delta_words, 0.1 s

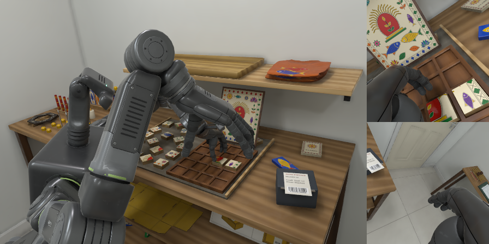R 40 277 485, 0 100 0, 100 0 -1, 96, tips 15 -12 123, 21 106 124, 4 106 125, -13 107 122, -28 104 102. L 95 592 999, 13 99 -3, -57 5 -82, 56, tips 15 -10 124, 24 -81 126, 6 -81 126, -10 -42 56, -22 -42 51. Base. Camera 1450, -3 40 92, 100 9 0

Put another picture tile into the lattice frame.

R right 0 tipaway 0 L left 10 up 14 away 49 tipleft 1 close 1t500499500i500500500m500500500r500502507l501502506
